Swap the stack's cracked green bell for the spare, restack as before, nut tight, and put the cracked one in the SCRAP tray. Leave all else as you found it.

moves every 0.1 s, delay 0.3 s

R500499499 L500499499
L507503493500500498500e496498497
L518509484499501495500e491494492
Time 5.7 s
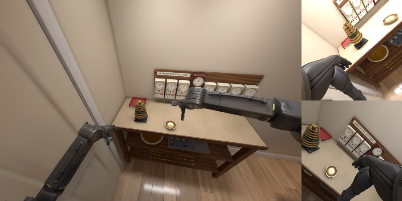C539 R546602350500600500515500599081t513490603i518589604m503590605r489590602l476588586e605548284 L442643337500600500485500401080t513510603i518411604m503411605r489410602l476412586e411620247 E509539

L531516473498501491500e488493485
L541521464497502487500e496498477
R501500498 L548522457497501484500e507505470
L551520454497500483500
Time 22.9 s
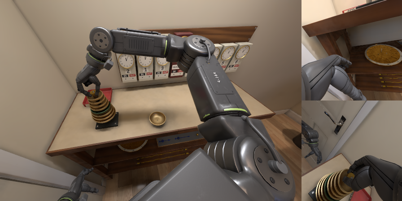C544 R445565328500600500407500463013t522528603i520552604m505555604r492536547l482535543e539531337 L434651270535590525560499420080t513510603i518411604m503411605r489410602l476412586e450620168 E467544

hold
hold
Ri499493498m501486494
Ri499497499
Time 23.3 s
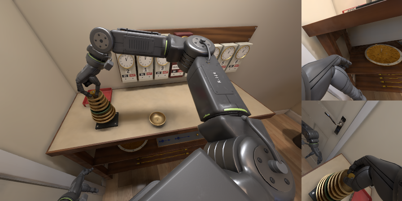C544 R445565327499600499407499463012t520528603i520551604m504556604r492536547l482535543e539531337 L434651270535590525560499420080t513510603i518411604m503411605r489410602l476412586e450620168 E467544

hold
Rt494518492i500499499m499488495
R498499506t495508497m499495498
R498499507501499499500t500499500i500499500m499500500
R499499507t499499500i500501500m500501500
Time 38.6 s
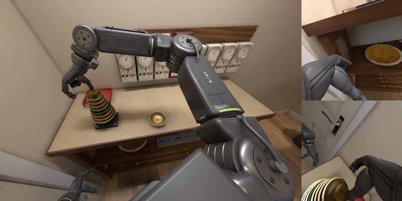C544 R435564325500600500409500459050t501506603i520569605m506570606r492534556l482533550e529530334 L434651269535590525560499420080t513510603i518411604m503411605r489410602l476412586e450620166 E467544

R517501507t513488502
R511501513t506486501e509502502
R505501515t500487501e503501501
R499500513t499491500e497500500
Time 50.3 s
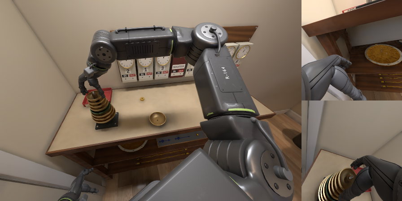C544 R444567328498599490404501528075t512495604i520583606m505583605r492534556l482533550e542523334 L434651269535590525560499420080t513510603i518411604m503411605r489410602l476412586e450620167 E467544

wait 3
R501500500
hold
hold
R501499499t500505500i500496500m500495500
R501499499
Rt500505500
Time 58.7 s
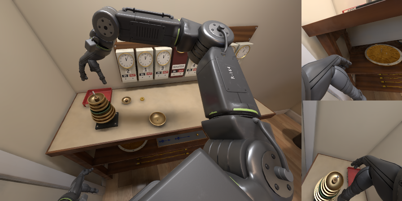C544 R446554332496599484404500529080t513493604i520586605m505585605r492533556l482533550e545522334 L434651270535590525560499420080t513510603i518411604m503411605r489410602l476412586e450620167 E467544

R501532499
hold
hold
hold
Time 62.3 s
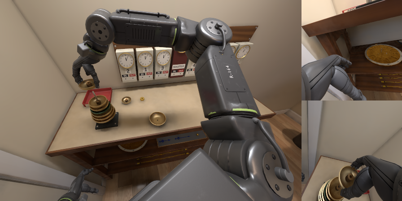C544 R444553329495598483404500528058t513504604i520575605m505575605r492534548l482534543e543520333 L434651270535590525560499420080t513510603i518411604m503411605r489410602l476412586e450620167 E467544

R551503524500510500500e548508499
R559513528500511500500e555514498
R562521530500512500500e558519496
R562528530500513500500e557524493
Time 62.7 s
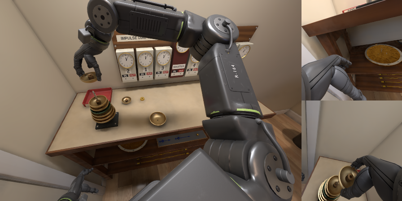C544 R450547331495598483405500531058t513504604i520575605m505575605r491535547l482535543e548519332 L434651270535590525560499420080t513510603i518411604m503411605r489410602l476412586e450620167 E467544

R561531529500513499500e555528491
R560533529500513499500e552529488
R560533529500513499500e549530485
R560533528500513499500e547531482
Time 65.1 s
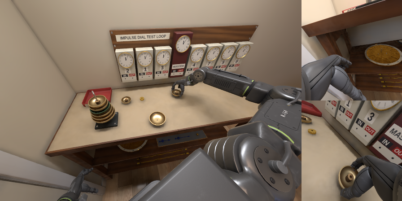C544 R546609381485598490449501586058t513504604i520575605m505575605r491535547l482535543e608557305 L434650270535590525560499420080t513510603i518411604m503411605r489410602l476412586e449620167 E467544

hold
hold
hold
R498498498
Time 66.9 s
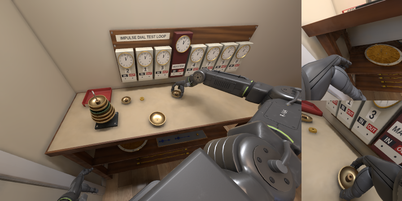C544 R546610381485598491448500585066t513500604i520579605m505578605r491535547l482535543e608557305 L434650270535590525560499420080t513510603i518411604m503411605r489410602l476412586e449620167 E467544

R461453480499493501500r500500502l501499502
R451458474498490501500l501499503
R445463471498488502500r500500502l501499503
R442465469498487502500i500503499r500500502
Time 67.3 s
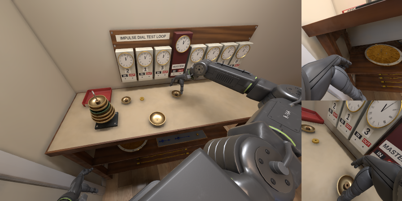C544 R541596379485598490446500584081t513490603i520587605m505588605r491534552l481534546e608556306 L434650270535590525560499420080t513510603i518411604m503411605r489410602l476412586e449620167 E467544

R441466469498487502500l500500501e480482523
R441466469498487502500e476477524
R441466469498487502500
R441466469498487502500
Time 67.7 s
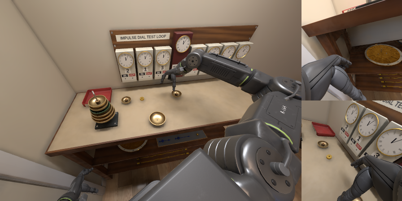C544 R524584370485598486436501577081t513491603i520585606m505588605r492534555l482532550e604553311 L434650270535590525560499420080t513510603i518411604m503411605r489410602l476412586e449620167 E467544

R441467468498487501500
R441466468498487502500
R441466468498487502500e462471522
R442466469498487502500e459470520
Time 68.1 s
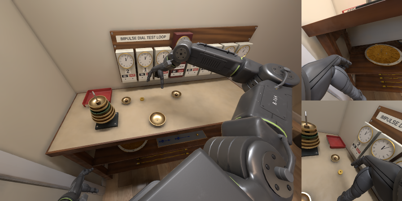C544 R505574360486597482425502567081t513491603i520586605m505588605r492534555l482533550e596546319 L434651270535590525560499420080t513510603i518411604m503411605r489410602l476412586e449620167 E467544

R442467469498488502500e456470518
R441467469498488502500e453470516
R441469468498488502500
R440471468498487502500
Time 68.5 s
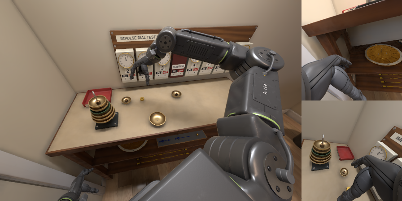C544 R487563351488597478417502555081t513491603i520587605m505588605r492534555l482533550e584536326 L434651270535590525560499420080t513510603i518411604m503411605r489410602l476412586e450620167 E467544

R440478467498487502500
R440485468498488502500
R441494468498488502500e446489506
R444504470498489502500e449493504
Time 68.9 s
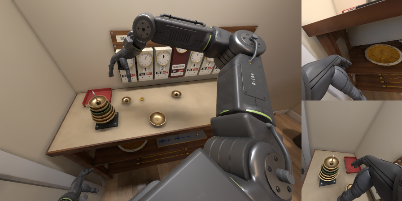C544 R468554341490596474410502543081t513491603i520587605m505588605r492534555l482533550e569527331 L434651270535590525560499420080t513510603i518411604m503411605r489410602l476412586e450620167 E467544

R457519476499492502500
R473534484499495502500
R487546491
R496551496
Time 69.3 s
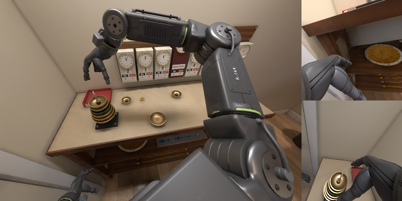C544 R449552331492595471405502531081t513491603i520587605m505588605r492534555l482533550e551523334 L434651270535590525560499420080t513510603i518411604m503411605r489410602l476412586e450620167 E467544

R500550498e500518506
R501545499
R501532499
hold
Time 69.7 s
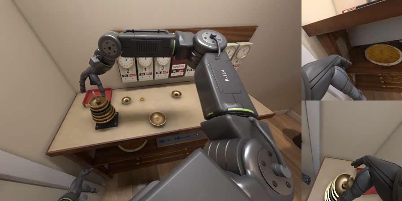C544 R444566328492595470404501528081t513491603i520587605m505588605r492534555l482533550e545527336 L434651269535590525560499420080t513510603i518411604m503411605r489410602l476412586e450620167 E467544

R501507499
hold
hold
hold
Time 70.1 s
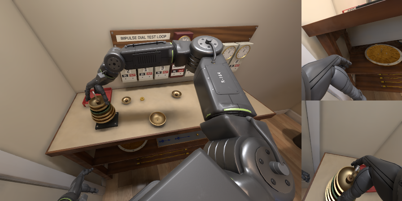C544 R444576328491595470404500528081t513491603i520587605m505588605r492534555l482533550e545531337 L434651269535590525560499420080t513510603i518411604m503411605r489410602l476412586e450620167 E467544

hold
hold
R501499500
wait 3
Rt500508501i500498500m500497500
R501500499t500510501i500496500m500495500
Rt500509501i500497500m500495500
Ri500502499m500495500
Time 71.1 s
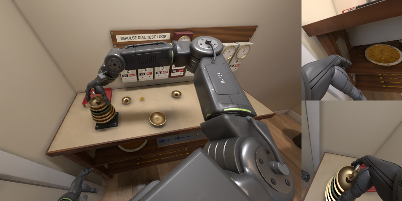C544 R444577328491595470404500528081t513491603i520587605m505588605r492534555l482533550e546532337 L434651270535590525560499420080t513510603i518411604m503411605r489410602l476412586e450620167 E467544

Rt500501500i500505498m500495500
Rm500495500
Rm500495500
Rm500495500
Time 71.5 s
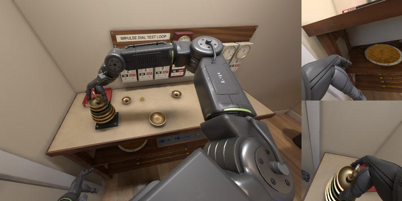C544 R444577328491595470404500528072t513498604i520582606m505583605r492534555l482533550e546532337 L434651270535590525560499420080t513510603i518411604m503411605r489410602l476412586e450620167 E467544

Rt500505501i500502499m500499500
Rt500513501i500499500m500497500r500500499l500500499
Rt500519501i500496501m500494500r500500498l501500498
Rt500520500i500495502m500491500
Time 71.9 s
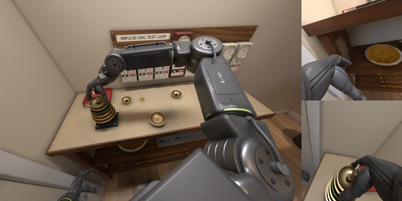C544 R444577328491595470404500528070t513498604i520584606m505578605r492534555l482533550e546532337 L434651270535590525560499420080t513510603i518411604m503411605r489410602l476412586e450620167 E467544

Rr500500498l501501498
Rt500517499m500490499r500500498l501500498
Rt500517500i499495501r500500498
Rr500500498l500500498
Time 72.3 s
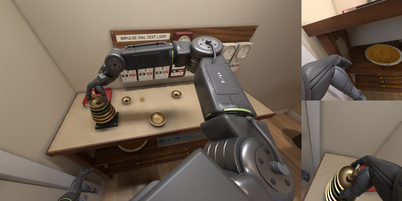C544 R445577328491595470404500528066t513502605i520583606m505578605r492534553l483533548e546532337 L434651270535590525560499420080t513510603i518411604m503411605r489410602l476412586e450620167 E467544

hold
Rr500500498l500500498
hold
R500497499r500501498l500501498
R500488499
R500475499
R500460499r500501499l500501499
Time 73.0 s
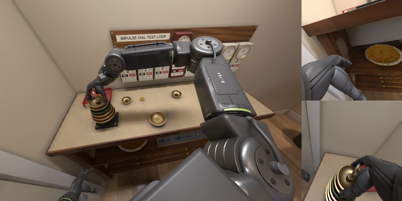C544 R445577328492595470404500528066t513502605i520582606m505578605r492534549l482533544e546532337 L434651270535590525560499420080t513510603i518411604m503411605r489410602l476412586e450620167 E467544

R500448499e498480494
R500442499e497477492
R500441499e496478492
R500451499e495482493
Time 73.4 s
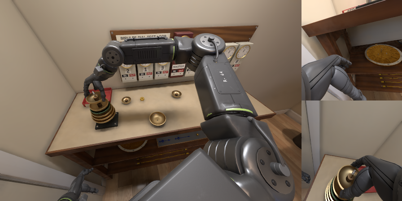C544 R445569328492595470404500528066t513502605i520582606m505578605r492535548l482534543e546530336 L434651269535590525560499420080t513510603i518411604m503411605r489410602l476412586e450620167 E467544

R501463499
R505475501
R512483503
R528493510
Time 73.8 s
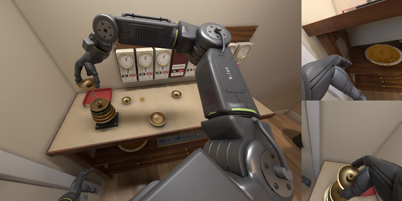C544 R444552328492595470404500528066t513502605i520582606m505579605r492536548l482535543e545523334 L434651270535590525560499420080t513510603i518411604m503411605r489410602l476412586e450620167 E467544

R544503516
R551521519e547521502
R550538519e548526501
R544552516e543529500
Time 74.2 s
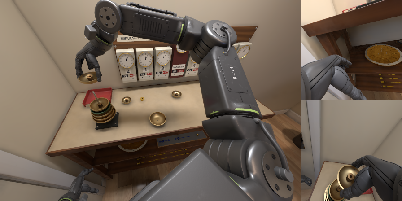C544 R449548330491595470404500528066t513502605i520582606m505579605r492536548l482535543e548522333 L434651270535590525560499420080t513510603i518411604m503411605r489410602l476412586e450620167 E467544

R537559513e538531499
R534564512e535531497
R533565511
R533565511
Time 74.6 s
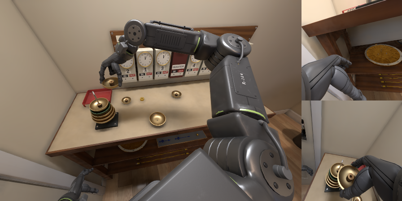C544 R464560336491595470404500528066t513502605i520582606m505579605r492536548l482535543e562530334 L434651269535590525560499420080t513510603i518411604m503411605r489410602l476412586e450620167 E467544

R533565510
R530564509
R526562508
R518557506e509519497
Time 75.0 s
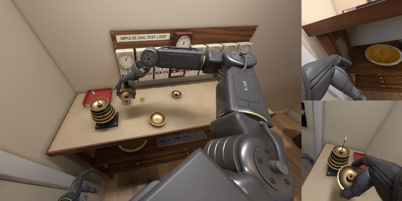C544 R475581341491595470404500528066t513502605i520582606m505579605r492536548l482535543e573540333 L434651269535590525560499420080t513510603i518411604m503411605r489410602l476412586e450620167 E467544

R511552503e504513499
R505540501501499500500e500511501
R502529499e496507502
R501516499e499505501
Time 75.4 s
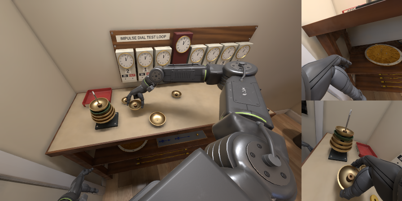C544 R482601343491595470404500528066t513502605i520582606m505579605r492536548l482535543e579548331 L434651269535590525560499420080t513510603i518411604m503411605r489410602l476412586e450620167 E467544

hold
hold
hold
Rt499516499r499501499
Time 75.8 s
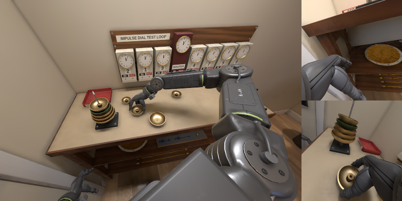C544 R483610344491595470404500527066t513502605i520582606m505579605r492536548l482535543e579551331 L434651269535590525560499420080t513510603i518411604m503411605r489410602l476412586e450620167 E467544

hold
hold
hold
hold
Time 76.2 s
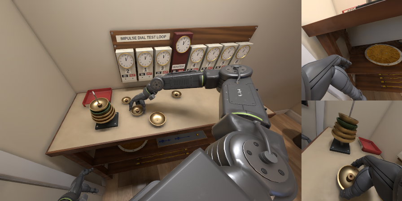C544 R483610344491595470404500527065t512503605i520583606m505579605r491536547l482535543e579552331 L434651270535590525560499420080t513510603i518411604m503411605r489410602l476412586e450620167 E467544

R499499499
hold
Rt501515500
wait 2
Rt501508501i500497501m500495500
R500499498500499500500t499500500i500499500m500500501
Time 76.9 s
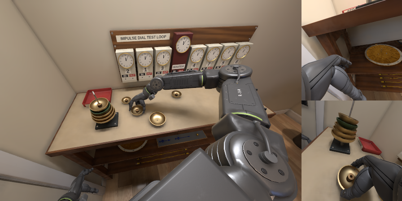C544 R483611344491595470404500527065t512503604i520583606m505579605r491536547l482535542e579552332 L434651270535590525560499420080t513510603i518411604m503411605r489410602l476412586e450620167 E467544

Rt500499500i500501500m500501500
Rt500499500i500501500m500501500
Rt500499500i500502499m500502499
R500497499t500499500m500503500
R500483499t501489499i500503499m500508500r500498502l500500502
R499466499500501500500t501487498i500506498m500508500r500499503l500499503
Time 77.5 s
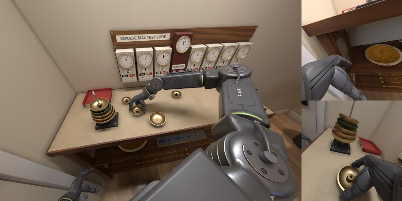C544 R483610344492595470404500527070t512500604i520584606m505580605r491536547l482535542e579552332 L434651270535590525560499420080t513510603i518411604m503411605r489410602l476412586e450620167 E467544

R495450497t501491498r500498506l501498505
R490440495t501498500r500500504l500499503
R483435492t500501501r500500502l500500503e489475503
R478433490r500500502l500500502
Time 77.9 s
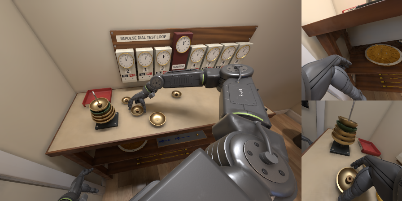C544 R483606344491595470404500527081t512490603i520585606m505587605r491535549l481534544e579550331 L434651269535590525560499420080t513510603i518411604m503411605r489410602l476412586e450620167 E467544

R475432489
R474432488l501500501
R473432487r500500501l501500501
R471434487e470468503
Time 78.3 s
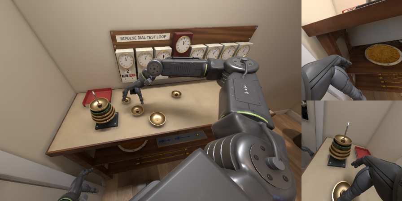C544 R478587342491595470404500527081t513489603i520587605m505589605r491535553l481533548e577544332 L434651270535590525560499420080t513510603i518411604m503411605r489410602l476412586e450620167 E467544

R465439484500501500500
R459448482r500499501
R451464479
R446482477
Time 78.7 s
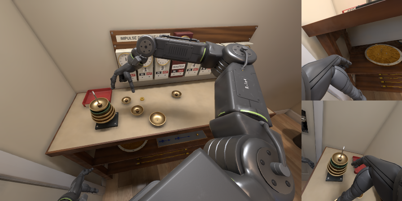C544 R470565339492595470404500527081t513489603i520588605m505589605r491535554l482533550e569535333 L434651270535590525560499420080t513510603i518411604m503411605r489410602l476412586e450620167 E467544

R449502479e454488502
R457519482e462496502
R472534488e477506504
R486545493e489512505
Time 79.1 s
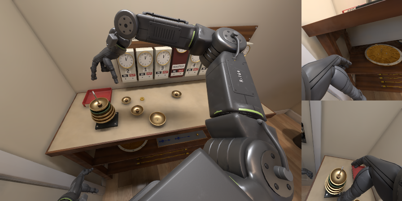C544 R456552333492595470404501528081t513489603i520588605m505589605r491534555l482533550e555526334 L434651270535590525560499420080t513510603i518411604m503411605r489410602l476412586e450620167 E467544

R495551497
R500552498
R501551499
R501545499
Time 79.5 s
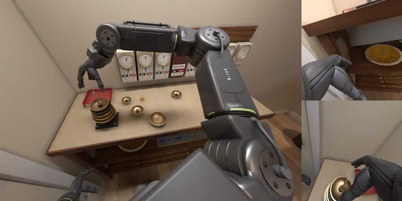C544 R444561329492595470404501528081t513489603i520588605m505589605r491534555l482533550e545526335 L434651270535590525560499420080t513510603i518411604m503411605r489410602l476412586e450620167 E467544

R501532499
hold
hold
hold
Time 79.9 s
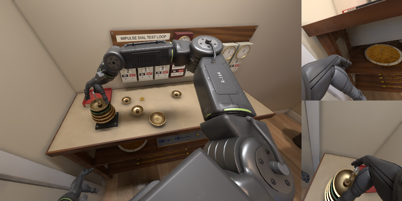C544 R444577328492595470404500528081t513489603i520588605m505589605r491534555l482533550e545532337 L434651269535590525560499420080t513510603i518411604m503411605r489410602l476412586e450620167 E467544

hold
hold
hold
hold
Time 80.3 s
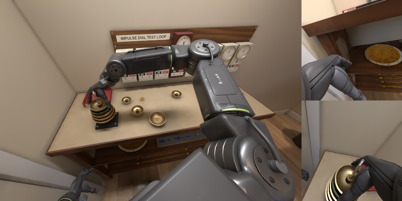C544 R444581328491595470404500528081t513489603i520588605m505589605r491534555l482533550e545534338 L434651270535590525560499420080t513510603i518411604m503411605r489410602l476412586e450620167 E467544

hold
R501500500
hold
hold
R501499499
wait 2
Rt500509502i500496501m500496500
Rt500511502i500495501m500495500
Rt500509501i500496500m500495500
Rt500502500i500502499m500495500
Rm500495500
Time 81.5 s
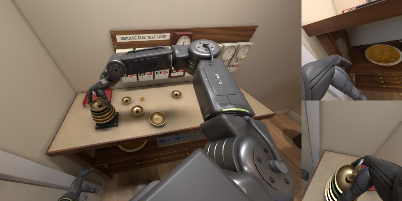C544 R444581328491595470404500528081t513492604i520585606m505587605r491534555l482533550e545534338 L434651270535590525560499420080t513510603i518411604m503411605r489410602l476412586e450620167 E467544

Rm500495500
Rt500501501m500495500
Rt500507501i500499500m500498500
Rt500516502i500497501m500496500r500500498l500500499
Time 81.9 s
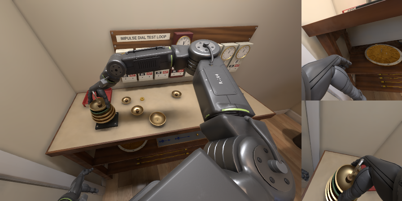C544 R444581328491595470404500528077t513494604i520586605m505581605r491534555l482533550e545534338 L434651270535590525560499420080t513510603i518411604m503411605r489410602l476412586e450620167 E467544

Rt500523502i500494502m500493500l500500498
Rt500523501i499492502m500491500r500500497
Rm500490500l501500498
Rr500500498l501501498
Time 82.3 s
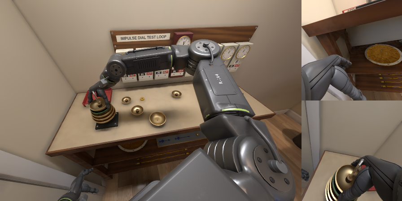C544 R444581328491595470404500528075t513495604i520585606m505580605r491534554l482533549e545534338 L434651270535590525560499420080t513510603i518411604m503411605r489410602l476412586e450620167 E467544

Rt500520501i499491502r500500498
hold
Rr500500498l500500498
hold
R500497500
R500487499i499492502m501490500r500501498l500501498
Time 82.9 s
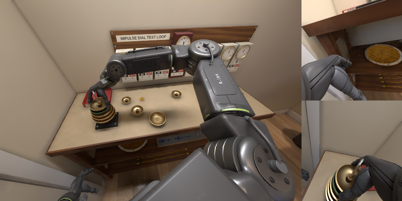C544 R444581328491595470404500528073t513497604i520585606m505580605r492534550l482534545e545534338 L434651270535590525560499420080t513510603i518411604m503411605r489410602l476412586e450620167 E467544

R500474499e500488497
R500458499e500482495
R500447499e499478493
R500440499r500501499
R500439499
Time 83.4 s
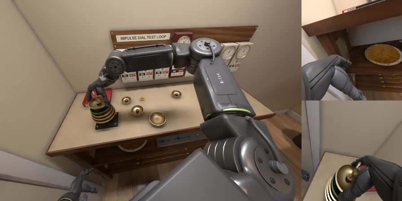C544 R444577328491595470404500528074t513497604i520585606m505581606r492534548l482535543e545533337 L434651269535590525560499420080t513510603i518411604m503411605r489410602l476412586e450620167 E467544

R499443498
R500451498
R500463498
R504473499
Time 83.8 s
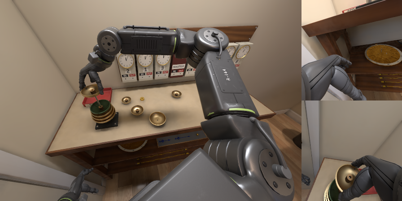C544 R444559329491595470404500528074t513497604i520585606m505581606r492535547l482535543e545526335 L434651270535590525560499420080t513510603i518411604m503411605r489410602l476412586e450620167 E467544

R517482502500502500500e514493497
R533490505500504500500e531497497
R551501509500506500500e549504497
R562510511500507500500e560513495
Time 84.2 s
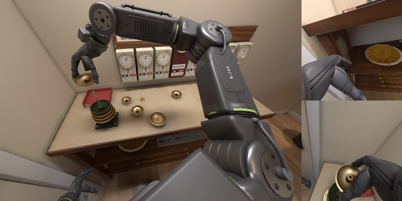C544 R445548328491595470404500528074t512497604i520585606m505581606r492535547l482535543e544522333 L434651269535590525560499420080t513510603i518411604m503411605r489410602l476412586e450620167 E467544

R566520512500508500500e564521493
R566528512500509500500e565527490
R565533511500509499500e563530486
R565537511500509499500e561534482
